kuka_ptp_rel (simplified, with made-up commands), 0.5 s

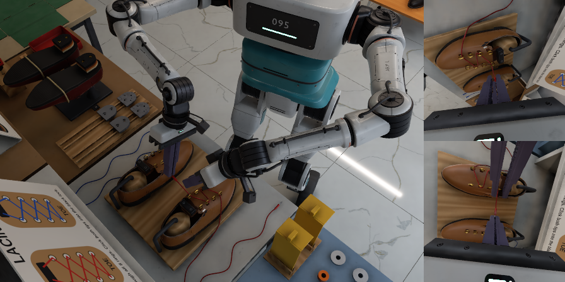R joints 95 33 -97 98 73 -77 -7, 560 -137 139, 37 -2 -93, 90 -26 36, 2. L joints 97 20 -105 74 123 -46 108, 574 -57 165, 12 -63 -76, 89 -26 36, 12. Torso joints 357. Base. Camera 967 264 1071, -48 -30 -82, -47 88 -4

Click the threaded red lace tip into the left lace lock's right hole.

R: PTP_REL {A1 7.27, A2 6.03, A3 -0.35, A4 7.04, A5 5.02, A6 -11.15, A7 -0.27}
R: GRIP(0.0)
L: PTP_REL {A1 2.03, A2 2.56, A3 2.67, A4 3.97, A5 1.57, A6 -1.53, A7 1.37}
